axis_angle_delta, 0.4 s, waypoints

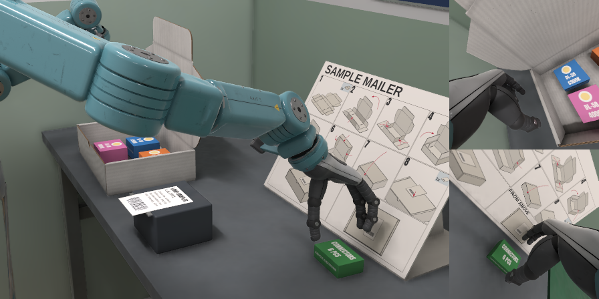R 542 -533 69, -5 -20 -98, 97 -25 0, 77, tips 15 1 124, 21 93 125, 4 93 125. L 509 213 132, -27 4 -96, -96 -9 27, 41, tips 15 -8 125, 15 -85 125, 6 -44 74. Base. Camera -133 -1095 533, 57 74 -36, 79 -61 0

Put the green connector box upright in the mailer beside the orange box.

right position: 0.0 0.0 -0.9; rotation: -0.65 -0.56 0.52 0.3; gripper: 7.4; thumb: 0.0 0.3 0.0; index: 0.0 -0.2 0.0; middle: 0.0 -0.2 0.0
left position: 0.0 0.0 0.0; gripper: 4.1; thumb: 0.0 0.0 0.0; index: 0.0 0.0 0.0; middle: 0.0 0.0 0.1
base: 0.0 0.0 0.0
